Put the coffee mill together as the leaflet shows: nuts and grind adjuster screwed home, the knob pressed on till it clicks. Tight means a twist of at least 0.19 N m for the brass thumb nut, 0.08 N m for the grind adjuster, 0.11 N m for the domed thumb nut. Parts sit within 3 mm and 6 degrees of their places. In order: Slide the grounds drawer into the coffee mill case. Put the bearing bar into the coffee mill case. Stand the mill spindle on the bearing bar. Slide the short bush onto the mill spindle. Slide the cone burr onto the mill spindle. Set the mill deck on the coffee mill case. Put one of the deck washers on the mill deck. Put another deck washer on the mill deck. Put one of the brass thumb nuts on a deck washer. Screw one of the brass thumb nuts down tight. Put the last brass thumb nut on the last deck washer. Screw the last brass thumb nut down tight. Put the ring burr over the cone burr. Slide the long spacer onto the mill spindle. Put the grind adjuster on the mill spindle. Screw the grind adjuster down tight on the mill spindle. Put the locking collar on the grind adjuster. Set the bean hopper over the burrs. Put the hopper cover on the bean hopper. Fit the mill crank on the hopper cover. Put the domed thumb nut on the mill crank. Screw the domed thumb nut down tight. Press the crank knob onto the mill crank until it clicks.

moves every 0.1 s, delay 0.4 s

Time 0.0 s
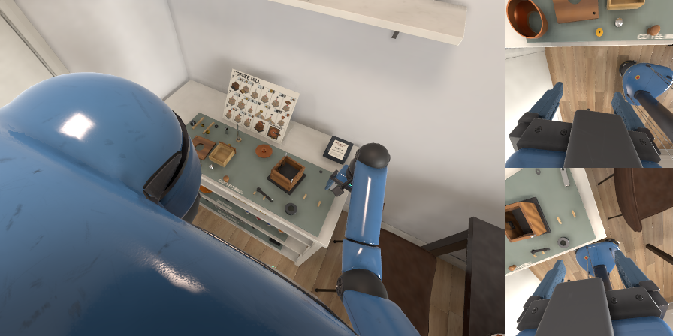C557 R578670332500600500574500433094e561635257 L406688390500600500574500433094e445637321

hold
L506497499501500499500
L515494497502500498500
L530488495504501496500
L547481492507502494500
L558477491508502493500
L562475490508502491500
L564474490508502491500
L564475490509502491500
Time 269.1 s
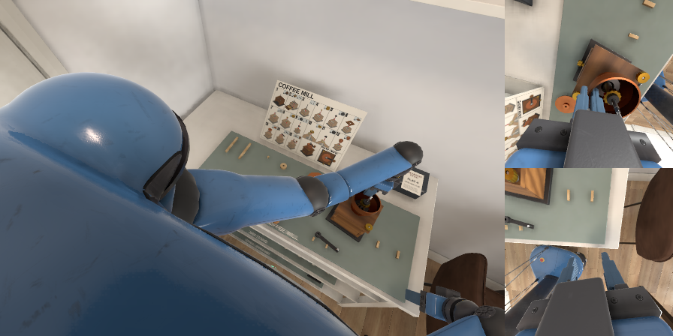C557 R620679256507597525596500471047e550652206 L607677339500600500459499409016e534617307

L499492500
L499480500501501500500
L497470502501503501524
L490474509502508504500
L482486517503513506500
L475508525505519508500
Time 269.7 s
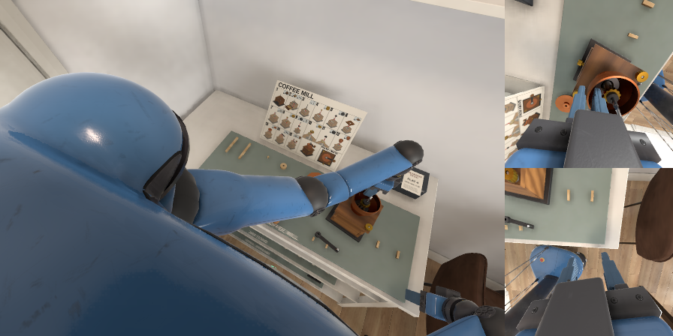C557 R620679256507597525596500471047e550652206 L607674339500600500459500409016e534618307

L469528531508524510500
L468539533509525510500
L469544533510525509500
L470546532511525507500
L470546532511525506500
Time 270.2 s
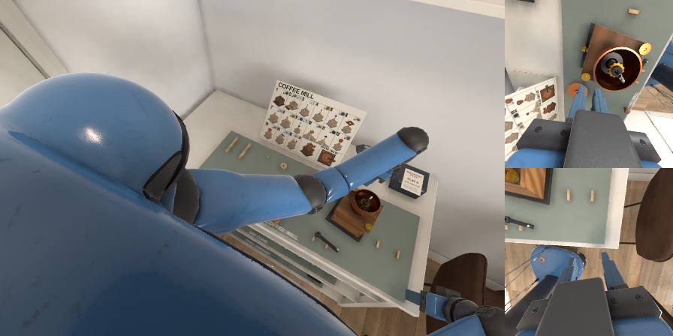C557 R620679256507597525596500471047e550652207 L597669348490599508437500422016e531620309

L473542530511523504500
L477537526510520503500
L484527518508515502500
L491517511505509501500
L496508505503504500500
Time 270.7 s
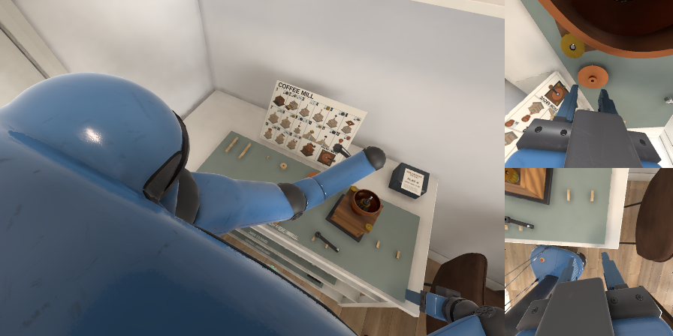C557 R619679256507597525596500471047e550652206 L580694366485593533408499460040e519631307

hold
hold
hold
L500503500
L500507500
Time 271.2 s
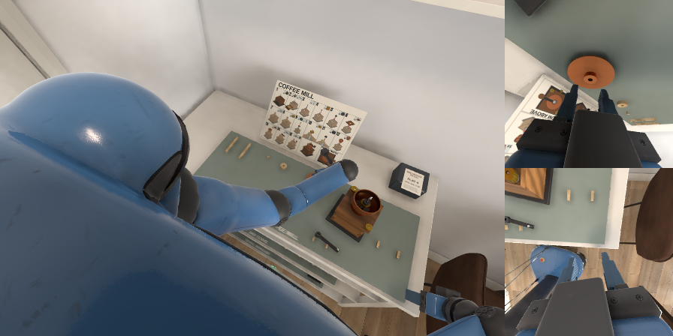C557 R620679256507597525596500471047e550652206 L574705374490589545402500479040e513635306

L500512500
L500515500
L501513500
L500508500
L500503499
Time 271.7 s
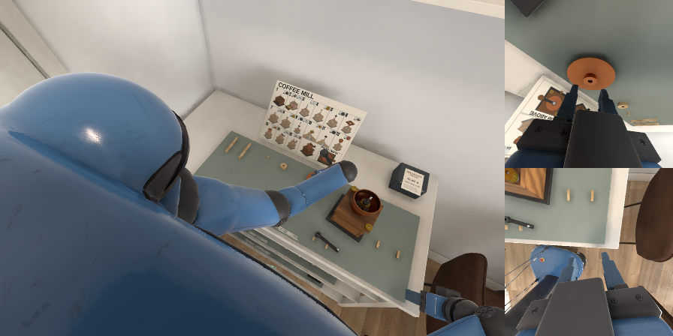C557 R620679256507597525596500471047e550652206 L574707374490589545402500479040e514634306

hold
L500500500
L500500500500501500480
hold
hold
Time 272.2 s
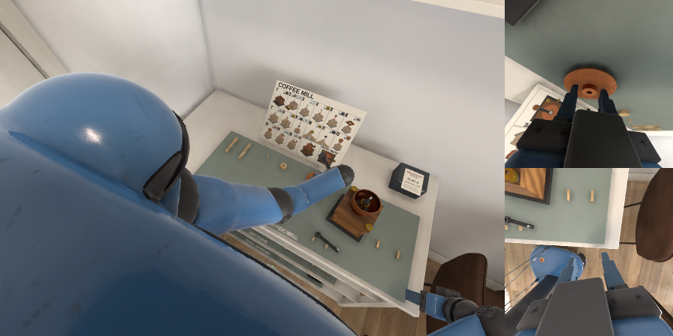C557 R620679256507597525596500471047e550652206 L574712374490589545402500479040e516633307

hold
hold
hold
L499499500
L499497500
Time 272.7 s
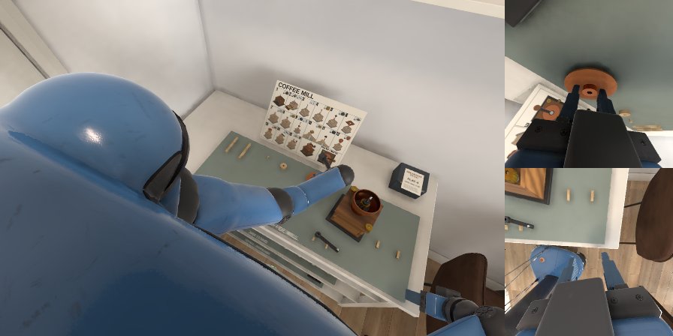C557 R620679256507597525596500471047e550652206 L574712374491589545402500480026e516633307

L500493500
L500488500
L500486500
L500488500
L500492500
L500496500
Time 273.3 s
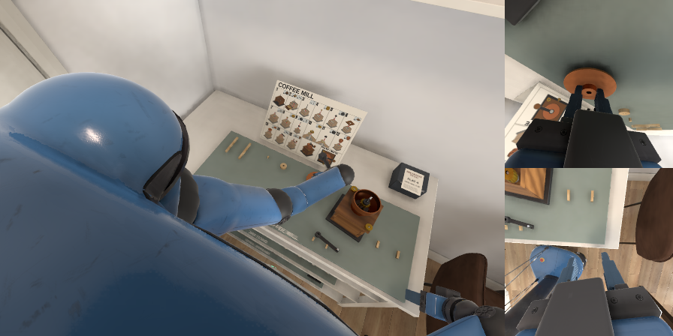C557 R619679256507597525596500471047e550652206 L574710374491589545402500480026e514634307

hold
hold
L502491496
L506480491
L510465484500501500500
